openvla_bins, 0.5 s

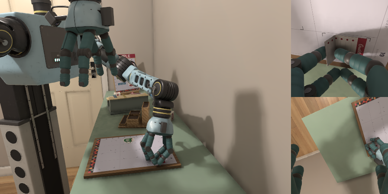R -109 -48 371, 3 97 26, 24 -26 94, 112, tips 19 -66 131, 19 66 131, -19 66 131, -19 -66 131. L 33 197 571, -14 99 -2, 98 14 16, 6, tips 17 1 128, 19 -22 132, -19 -6 131, -19 8 131. Base. Camera 367, -3 -97 -26

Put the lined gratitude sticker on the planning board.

128 128 128 128 128 128 255 128 128 128 128 128 128 128 128 128 128 128 128 128 128 128 128 128 128 35 128 128 128 128 126 128 128 128 128 128 128 128 128 128 128
